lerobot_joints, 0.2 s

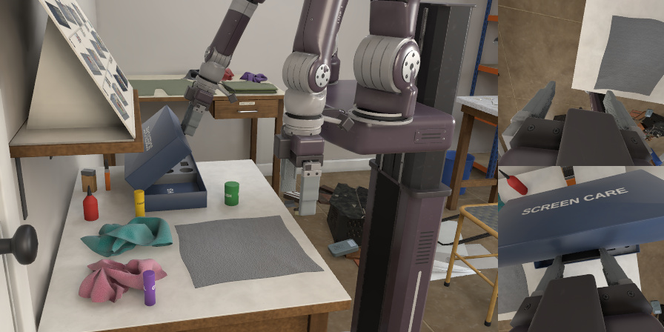R joints 28 -13 86 81 61 12 -87, 395 -319 181, 39 0 -92, 0 -100 0, 70. L joints 29 0 43 122 0 15 -29, 269 303 222, 0 0 -100, 1 -100 0, 94. Torso joints 801. Base. Camera 554 1064 574, -23 -91 -35, -97 23 3
{"right_j1.pos": 28.0, "right_j2.pos": -12.9, "right_j3.pos": 85.7, "right_j4.pos": 80.6, "right_j5.pos": 61.2, "right_j6.pos": 12.3, "right_j7.pos": -86.9, "right_grip.pos": 74, "left_j1.pos": 28.6, "left_j2.pos": -0.2, "left_j3.pos": 42.5, "left_j4.pos": 122.4, "left_j5.pos": 0.4, "left_j6.pos": 15.1, "left_j7.pos": -28.5, "left_grip.pos": 100, "t1.pos": 801.1, "forward.pos": 0.0, "left.pos": 0.0, "turn_left.pos": 0.0}

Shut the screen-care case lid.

{"right_j1.pos": 28.9, "right_j2.pos": -13.8, "right_j3.pos": 89.2, "right_j4.pos": 79.9, "right_j5.pos": 68.3, "right_j6.pos": 11.5, "right_j7.pos": -94.9, "right_grip.pos": 69, "left_j1.pos": 28.6, "left_j2.pos": 0.6, "left_j3.pos": 40.8, "left_j4.pos": 123.4, "left_j5.pos": 0.4, "left_j6.pos": 15.0, "left_j7.pos": -28.5, "left_grip.pos": 100, "t1.pos": 799.3, "forward.pos": -0.1, "left.pos": 0.1, "turn_left.pos": 0.0}
